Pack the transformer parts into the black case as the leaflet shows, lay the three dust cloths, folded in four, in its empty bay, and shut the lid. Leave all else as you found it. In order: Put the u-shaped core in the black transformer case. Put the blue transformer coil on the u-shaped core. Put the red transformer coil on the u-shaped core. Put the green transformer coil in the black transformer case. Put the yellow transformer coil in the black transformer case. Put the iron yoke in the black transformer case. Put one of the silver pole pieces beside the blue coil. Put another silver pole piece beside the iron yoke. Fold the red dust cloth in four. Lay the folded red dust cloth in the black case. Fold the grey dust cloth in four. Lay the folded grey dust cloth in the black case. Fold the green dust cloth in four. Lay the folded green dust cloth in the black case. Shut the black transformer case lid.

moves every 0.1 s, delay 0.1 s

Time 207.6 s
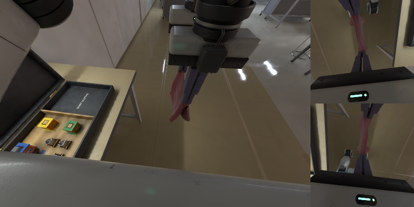C554 R522560296500600499600500490002e594491278 L524560332500600500400500509005e456503305 E506554

B533500500
B524500500
B515500500
B505500501
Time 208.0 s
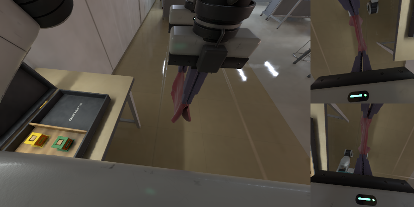C555 R522560296500600499600500490002e594491276 L524561332500600500400500509005e456503303 E506554

B500500506
B500500516
B502500527
R499500501 L498500502 B503500537
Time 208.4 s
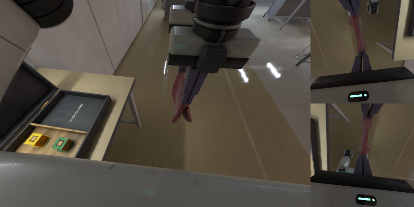C554 R522560296500600500600500490002e593491278 L524560332500600500400500509005e454503302 E506554

R499500500 B504500546
R499500499500499500500 B504500554
R499500500 B505500561
B505500567
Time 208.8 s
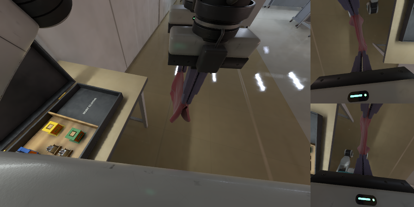C554 R521560296500600500600500491002e592491279 L524560332500600500400500509005e453503302 E506554

L499500500 B505500572
L499500500 B505501575
B506501577
L500500500500499500500 B506500578
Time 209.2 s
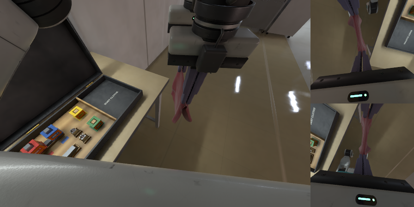C554 R521560296500600499600500491002e592491280 L524560332500600500400500510005e452503302 E506554

L500500500 B505500577
B505500574
B505501570
B504501565
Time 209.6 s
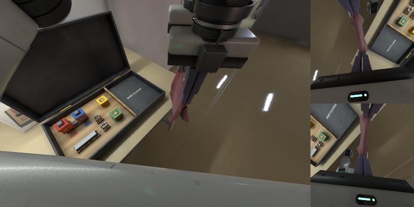C554 R521560296500600499600499491002e592491279 L524560332500600500400500509005e453503302 E506554

B504500558
B503500550
L501500500 B503500541
L501500500 B502500532
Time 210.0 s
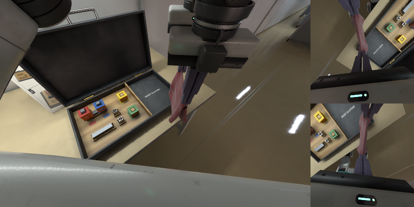C554 R521560296500600499600500491002e593491278 L524560332500600500400500509005e454503302 E506554

B502500522
R501500500 B501500512
R501500500 L501500500
hold
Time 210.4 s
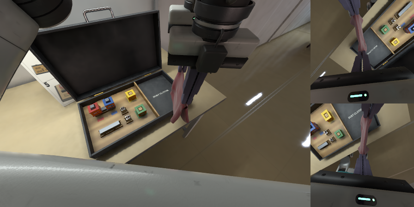C554 R521560296500600500600500491002e594491276 L524560332500600500400500509005e455503302 E506554

R501500499
hold
hold
L500500500
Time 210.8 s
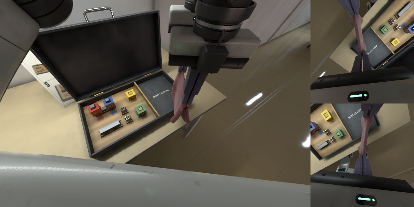C554 R522560296500600500600500491002e594491276 L524560332500600500400500509005e455503302 E506554

hold
hold
hold
hold
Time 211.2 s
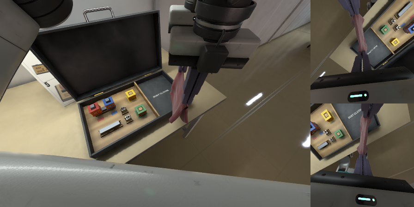C554 R522560296500600500600500491002e594491276 L524560332500600500400500509005e455503302 E506554

hold
hold
hold
hold
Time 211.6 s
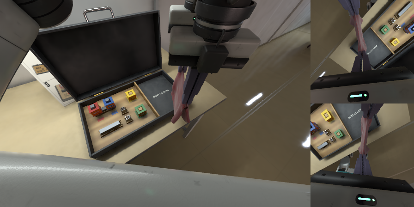C554 R522560296500600500600500491002e594491276 L524560332500600500400500509005e455503302 E506554

hold
hold
hold
hold
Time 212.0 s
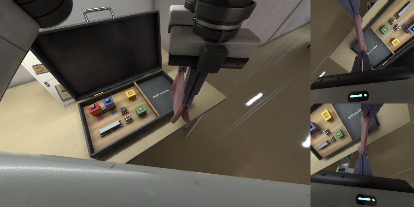C554 R522560296500600500600500491002e594491276 L524560332500600500400500509005e455503302 E506554

hold
hold
hold
hold
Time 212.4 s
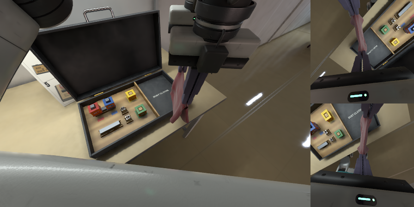C554 R522560296500600500600500491002e594491276 L524560332500600500400500509005e455503302 E506554

hold
hold
R503500505500498499500 L501499505501498499500
R507501511501496497500 L502499512501496497500
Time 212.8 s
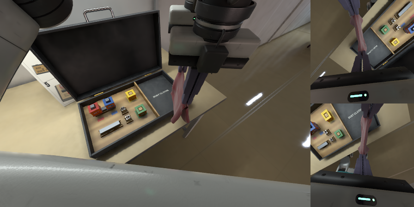C554 R522560296500600500600499492002e594491276 L524560332500600500400500509005e455503303 E506554

R511502517502494495500 L503500517501494495500
R513501520502493494500 L503499521502492494500
R513501522502492494500 L503499522503492494500
R513501522502492494500 L504499522503492494500
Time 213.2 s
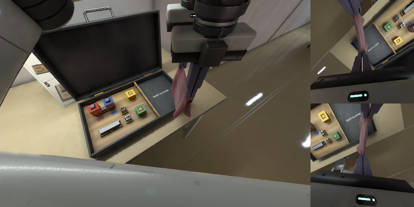C554 R527560304508600502600492501002e592493278 L525560340507600503400507499005e454505303 E506554

R513501522502492494500 L503499522502492494500
R513501522503492494500e494499502 L503499521502492493500
R513501522503492493500e494498502 L502500521503492493500e496500502
R512501523503492493500e494500503 L502500521503492494500
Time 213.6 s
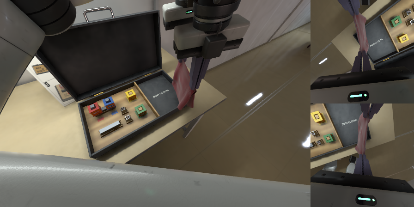C554 R532561314516598507598483513002e590493280 L527559349516598507402517487005e453506304 E506554

R512501522502492494500e495501504 L503499520502492494500
R513501522502492494500 L503500520502492494500
R512501523503492494500 L502501520502492494500
R511501523503492494500 L502501519503492493500
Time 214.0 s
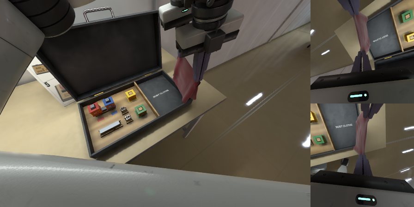C554 R538562324524596512593473524002e588494281 L528560358524596513406526476005e452508305 E506554

R511501522502492494500 L502500519503492493500
R511500523502492494500 L502501519502492494500
R511501524503493493500 L503502520502492493500
R511502524502493492500 L503503522502493493500
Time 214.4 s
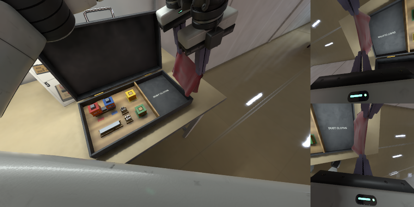C554 R543562334531593519587464534002e586495283 L529560367531593519413536466005e451510306 E506554

R510503526502493492500 L502506523502494492500
R510505526502494492500 L503509522502494492500
R509508522502494492500 L503510519502494491500
R507511516502495492500 L502513514502494492500
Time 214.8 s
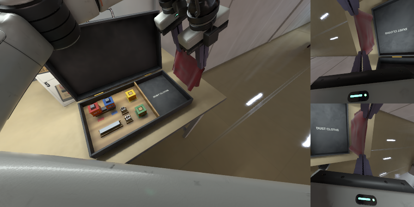C554 R547564345540588524578453541002e581498286 L530563376540588525421547460005e449516308 E506554

R504518509502496495500 L500520507501496495500e489509504
R501524503e498506504 L500525502e492509502
R497525498 L497525498e491509503
R492522494 L492522495
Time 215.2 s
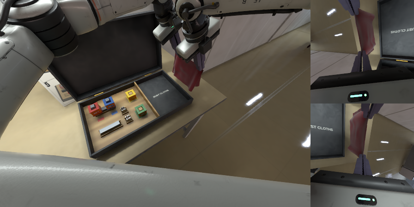C554 R549572349544585528573448543002e580501288 L530573379544585528426552457005e445520309 E506554

R484514490 L484514490
R478507486 L478507486
R475503484 L475503484
R476504484 L475504484
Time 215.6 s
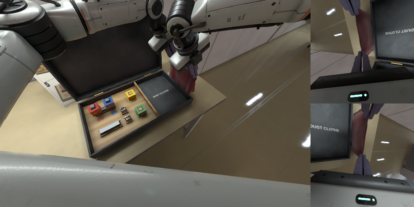C554 R541578344544585528573448543002e575502290 L522578374544585529426552457005e431520309 E506554

R476506484 L476506485
R476508485 L476508486e471499494
R477510486 L476510486e474499494
R477512486 L477512486e474501493
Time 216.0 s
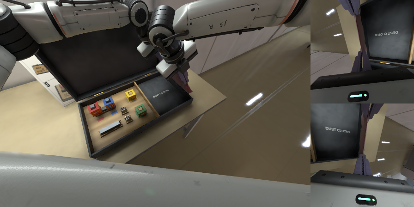C554 R530581337544585528574448543002e567503292 L511581368544585528426552457005e418520307 E506554

R478514486 L478514486e476504493
R479515486 L479515487e477504492
R480516487 L480516488
R480517488 L481517488
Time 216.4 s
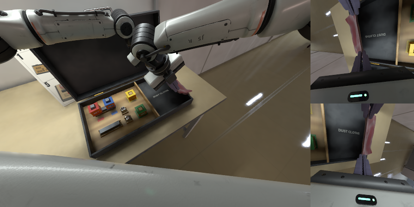C554 R521587331544585528574448543002e559506294 L502587362544585528426552457005e407522303 E506554

R482520489 L481521488
R484521490 L483522490
R486523491 L485523491
R487525492 L487524492
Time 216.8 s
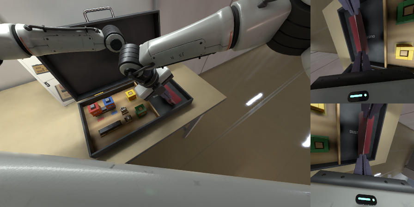C554 R513596326544585528574448543002e551512295 L494596357544585528426552457005e400526300 E506554

R490524494 L490524494
R493522496 L493522496e496506498
R496518497 L495519497
R497514498 L498513499
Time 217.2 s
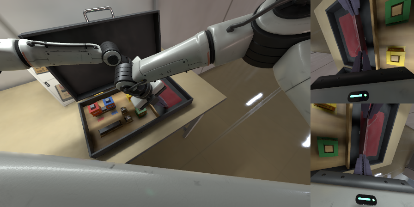C554 R509606324544585528574448543002e547517296 L490607354544585528426552457005e398529299 E506554

R498507499 L499507499
hold
hold
hold
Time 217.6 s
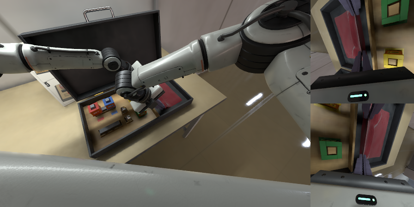C554 R508609323544585528574448543002e546519296 L490609354544585528426552457005e397530299 E506554

R498498499 L497499499
R496496497 L495496498
R495495496 L495495498
R495495497 L496495498
R497497498 L497496498
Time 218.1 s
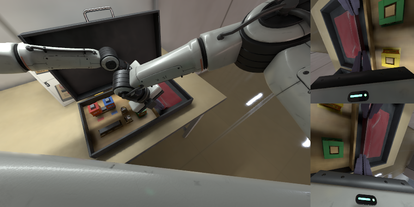C554 R507607322544585528574448543002e545518296 L488608353544586528426552457005e395529297 E506554

hold
hold
hold
R500500500500500500511 L500500501500500500510
L500500501500500500509
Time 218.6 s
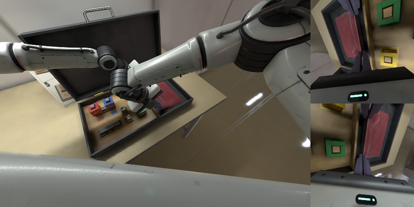C554 R506607322544585528574448543002e544518296 L487607352544586528426552457005e395529297 E506554

hold
hold
hold
hold
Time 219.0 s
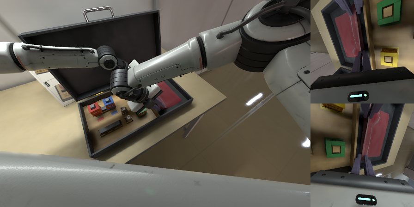C554 R506607322544585528574448543013e544518296 L487607352544586528426552457005e395529297 E506554

hold
hold
hold
hold
R495493497 L495493497
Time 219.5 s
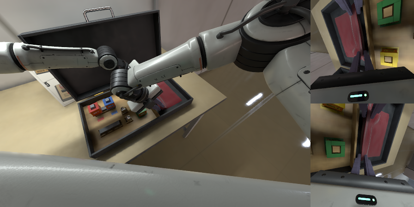C554 R506607322544585528574448543013e544518296 L487607352544586528426552457014e395529297 E506554

R490484494 L491484494
R490474492499501502500 L491474492499501502500
R492468491498503505500 L495467491498502505500
R497465489497504507500 L500463490497503508500e508475502
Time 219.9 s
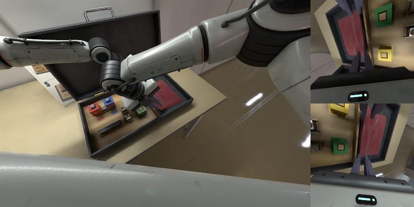C554 R502596318541587526576451542013e545512295 L484596349541587526424549457014e392524294 E506554

R500465486496504509500 L504463489496504510500e517473507
R502467485496505510500 L508465489496505511500e521476509
R502469486496506511500 L510468488496506511500e524477509
R502472487496507510500 L510471490496508510500e526478508
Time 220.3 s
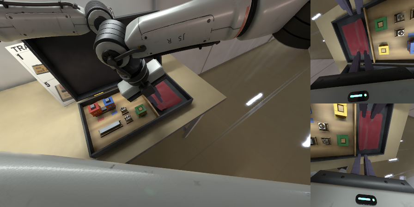C554 R502582312529594518586466539013e557505293 L487581344528594519414534461014e400513298 E506554

R501475487496509509500 L511474493496509509500
R501478488496510508500 L512477494496509509500
R501480490497509508500 L513480494497509509500
R502484491497508508500 L512484494498509508500
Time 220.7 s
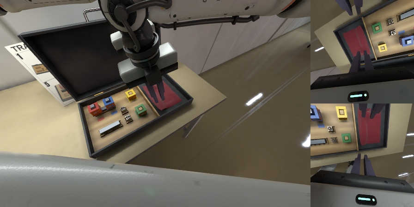C554 R503571307517598510594480528013e566501292 L492570341517598510406519472014e413506301 E506554

R502487493497508507500e517495496 L511487495498508507500
R501491495498507506500 L510491497498506506500
R501494496499505504500 L508494497498504504500
R501497498499502502500 L504497499499502502500
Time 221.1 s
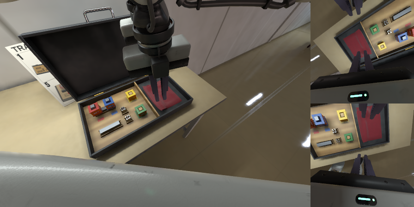C554 R504567304509599506598490519013e572500290 L496566339508599506402509481014e423503303 E506554

hold
hold
hold
B500500499
B500500494
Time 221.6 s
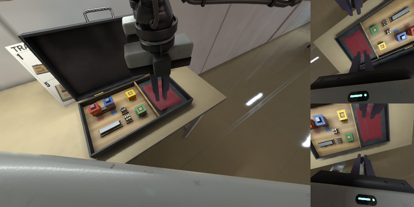C554 R504566304509599505598491518013e573500290 L496565339508600505402509482014e423503303 E506554

B499500486
B498500475
B497500464
L501500500 B497500455
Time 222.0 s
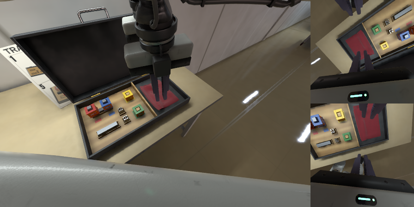C554 R504567304509599505598490518013e574500289 L496565339508600505402509482014e425503304 E506554

R501500500 B496500447
L501500500 B496500440
L501500499 B496500434
L501500499500501500500 B495501429
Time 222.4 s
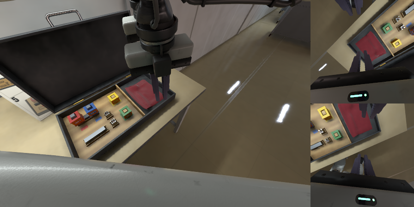C554 R504567304509599505598491518013e575500288 L497565339508600505402509481014e426503305 E506554

R500500500500501500500 B494501425
B495500423
B495500422
R501500500 B495500423
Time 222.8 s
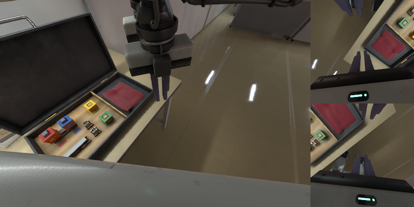C554 R504567304509599505598491517013e575500288 L497565339508600505402509482014e427503305 E506554

L500500500 B495501426
B495501429
B495500434
B496500440
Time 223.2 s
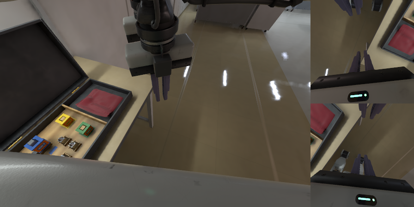C554 R504567304509599505598491517013e575500288 L497565339508600505402509482014e426503305 E506554

B496500448
L499500500 B497500456
R499500500 B498500465
L499500500 B498500475
